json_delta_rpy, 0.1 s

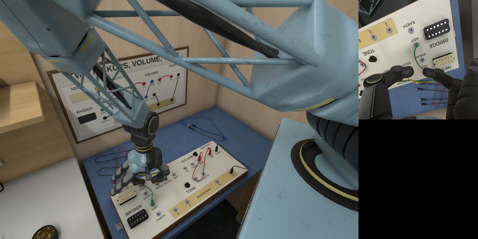R 513 32 111, -1 2 -100, 71 71 1, 19, tips 0 -22 158, 30 124 158, 0 20 160, -30 125 157. Base. Camera 182 341 724, 44 -68 -59, -84 -55 2

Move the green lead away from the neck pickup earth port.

{"arm": {"grip": 0.12}}
